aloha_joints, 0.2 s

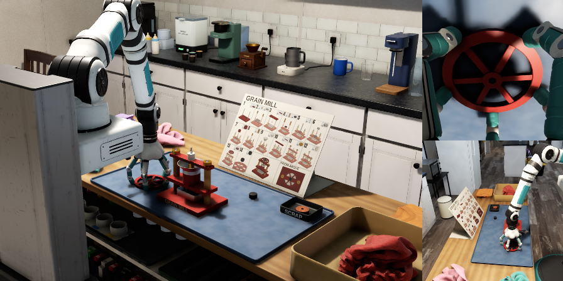R joints -28 64 92 0 24 -2, 533 255 21, 0 0 -100, 87 50 0, 109, tips 0 -64 147, 59 -19 146, 37 50 146, -37 50 146, -59 -19 146. Torso joints 880. Base. Camera -710 -1021 804, 73 59 -34, 63 -78 0
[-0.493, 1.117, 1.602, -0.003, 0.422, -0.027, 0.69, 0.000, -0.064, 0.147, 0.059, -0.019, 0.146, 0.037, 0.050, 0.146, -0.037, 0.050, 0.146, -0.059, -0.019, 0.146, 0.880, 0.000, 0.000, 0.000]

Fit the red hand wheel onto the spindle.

[-0.493, 1.099, 1.615, -0.006, 0.428, -0.024, 0.60, 0.000, -0.057, 0.147, 0.047, -0.015, 0.146, 0.028, 0.039, 0.145, -0.029, 0.040, 0.146, -0.046, -0.015, 0.146, 0.880, 0.000, 0.000, 0.000]
